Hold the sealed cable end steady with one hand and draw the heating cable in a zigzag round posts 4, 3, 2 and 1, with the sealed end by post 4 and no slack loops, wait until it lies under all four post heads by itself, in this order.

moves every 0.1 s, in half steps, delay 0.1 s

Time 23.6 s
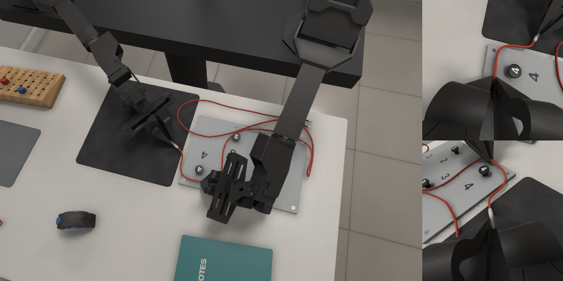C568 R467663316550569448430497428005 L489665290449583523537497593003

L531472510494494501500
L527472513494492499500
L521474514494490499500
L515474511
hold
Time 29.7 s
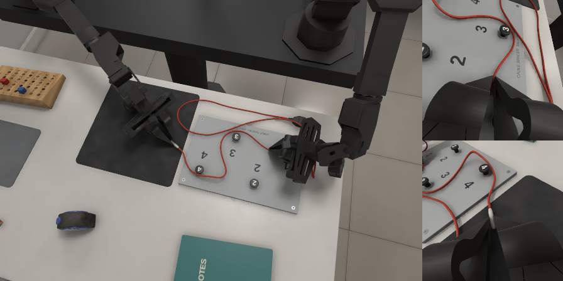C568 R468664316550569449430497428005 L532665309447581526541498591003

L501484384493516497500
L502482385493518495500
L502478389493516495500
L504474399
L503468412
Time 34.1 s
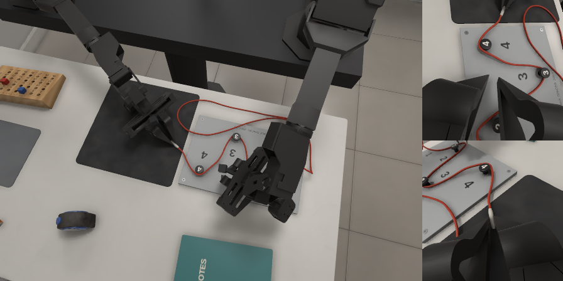C568 R468664316550569449430497428005 L500658295468590529565498576014

L458488527
L474486511
hold
hold
hold
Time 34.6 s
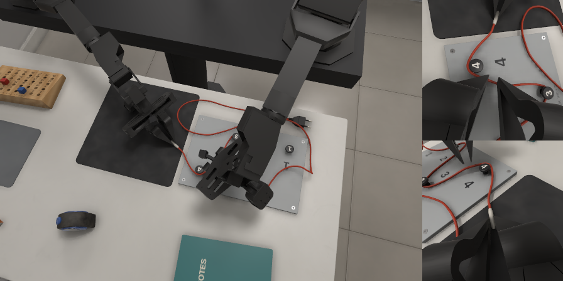C568 R468664316550569449430497428005 L493661300473592527568499573014

L491470496495500503500
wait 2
L490480492
L489492486
L489502484
L491510484
L491508485
L493504487495500503500
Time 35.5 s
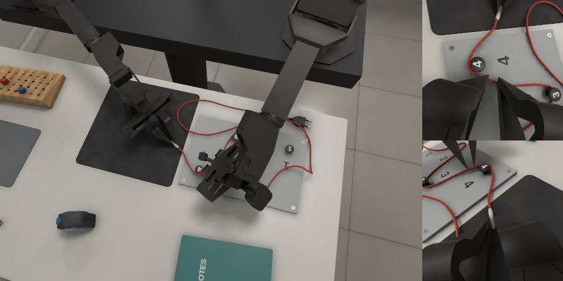C568 R468664316550569449430497428005 L493664300473592527568498573014

hold
hold
R504460497
R500452500 L494494489496500503500
R495450505498500500500
R491452508500500502500
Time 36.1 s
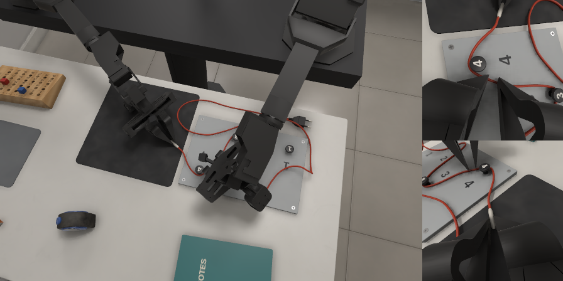C568 R467664317550570449430497428005 L493664299473592527568499573014

R491452508
R493454505500500500500
R496454501
hold
hold
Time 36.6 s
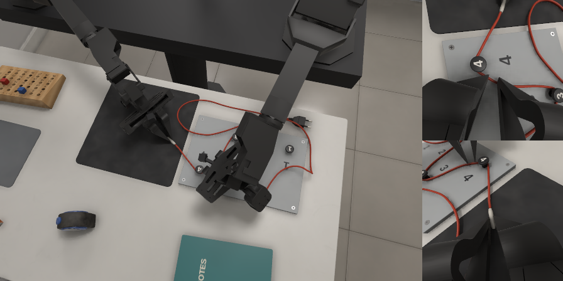C568 R465664319548573451431497428005 L493664299472592527568499573014

hold
L493468485493500504500
L492444481491500506500
L496420480489498506500
L504400479489496506500
L533398481491484504500
L569414486492472500500
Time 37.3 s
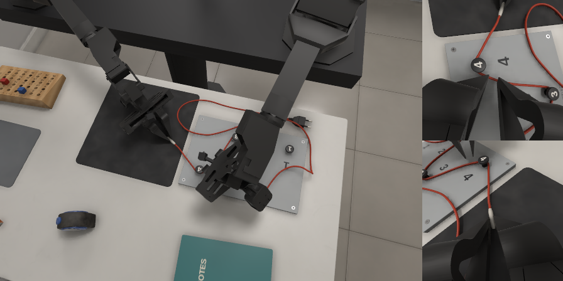C568 R465664319548573451431497428005 L493661299472592527568499573014

L606436491493458497500
L629452491493448497500
L639456493493444497500
L644456494492442500500
L642460496492444500500
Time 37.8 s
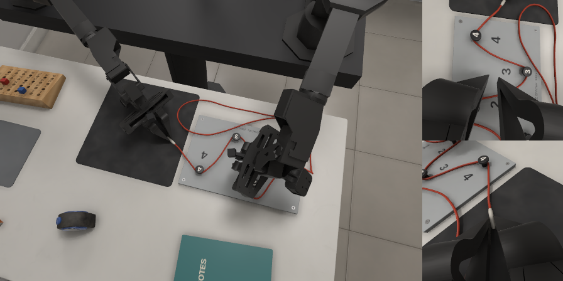C568 R465664319548573451431497428005 L511653299469593519547498588014

R503452493 L638466495492446502500
L617476495495456503500
L595486493495468503500
L564496493496482503500
L540502496498492500500
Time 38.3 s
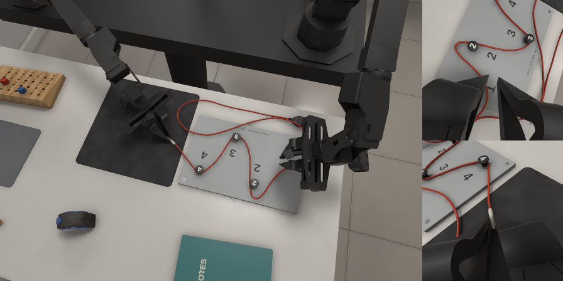C568 R465664319548573451431497428005 L537652299466594508516498599014

L522498496
hold
hold
hold
L509498492496504501508
L512502489496512503500
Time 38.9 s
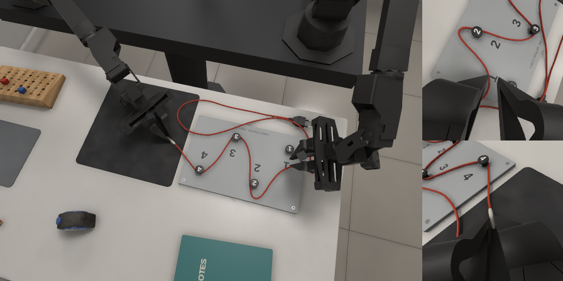C568 R465664319548573451431497428005 L542653299466594507513497599014

L518506486495520503500
L523506483493524504500
L522506479493520504500
L520508480493514504500
L517508482494508501500
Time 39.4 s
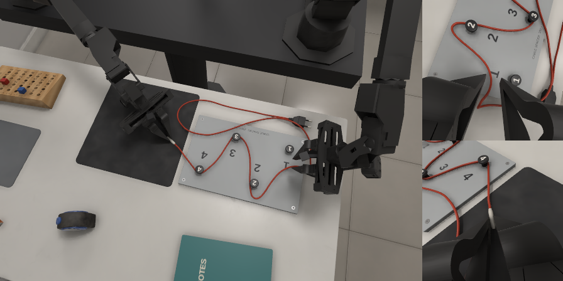C568 R465664319548573451431497428005 L545656299466593510526499597022

L513504485
hold
hold
L505490487
hold
